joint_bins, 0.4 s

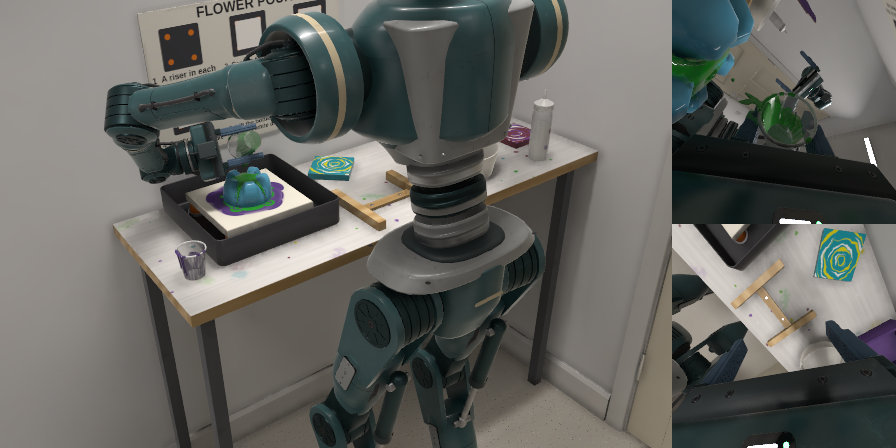R joints 88 54 -89 131 88 -86 11, 341 -164 224, 4 8 -100, 91 -41 0, 110. L joints 73 34 -121 61 16 92 -11, 431 111 180, -40 -91 13, 51 -10 86, 50. Torso joints 459. Base. Camera -763 720 758, 71 -48 -51, -57 -82 -3

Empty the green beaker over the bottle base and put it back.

128 128 128 128 128 128 128 255 125 126 129 123 134 133 141 111 128 128 128 128
